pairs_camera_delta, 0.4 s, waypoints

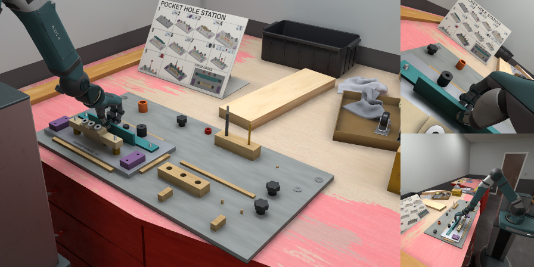R -269 -28 1457, -4 78 62, 65 -46 61, 3, tips 15 39 124, 24 57 125, 8 57 125. Base. Camera 779, 1 -87 -50

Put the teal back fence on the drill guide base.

position x=+0 y=+1 z=+1 rotation rx=+0.1 ry=+0.0 rz=+0.0 grip=-3 thumb thumb_x=+1 thumb_y=+13 thumb_z=-5 index index_x=-2 index_y=-7 index_z=-3 middle middle_x=-1 middle_y=-8 middle_z=-4 | base forward=+0 left=+0 turn_left=+0.0
